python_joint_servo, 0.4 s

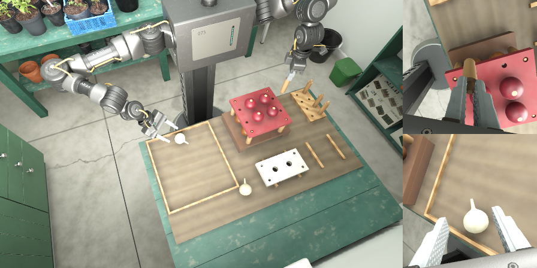R joints 83 85 -91 137 -45 2 -68, 385 -304 135, 29 58 -76, 54 -76 -37, 58. L joints 140 35 -115 132 -67 33 65, 390 233 295, 0 0 -100, 87 -49 0, 10. Torso joints 779. Base. Camera 910 -359 1068, -45 17 -88, 36 93 0
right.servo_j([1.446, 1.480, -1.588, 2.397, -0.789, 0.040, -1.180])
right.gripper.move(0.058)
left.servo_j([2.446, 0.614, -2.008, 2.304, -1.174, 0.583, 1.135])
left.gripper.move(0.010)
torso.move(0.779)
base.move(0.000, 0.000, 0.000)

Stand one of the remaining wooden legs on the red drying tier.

right.servo_j([1.445, 1.480, -1.589, 2.399, -0.787, 0.038, -1.180])
left.servo_j([2.376, 0.523, -1.945, 2.298, -1.146, 0.545, 1.247])
left.gripper.move(0.001)
